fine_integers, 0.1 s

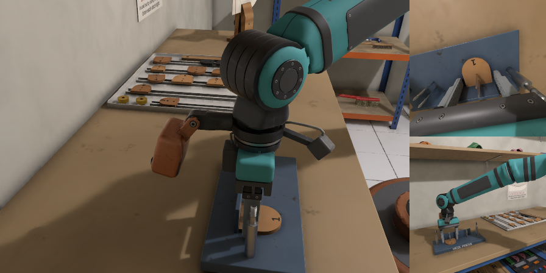R 600 505 837, 0 0 -100, -3 100 0, 70. Camera 589 958 1213, 16 -86 -48, -98 -18 1
59986,50548,83686,514,-31406,-12,7005

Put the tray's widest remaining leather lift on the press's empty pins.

59990,50581,87921,516,-31411,-21,7005
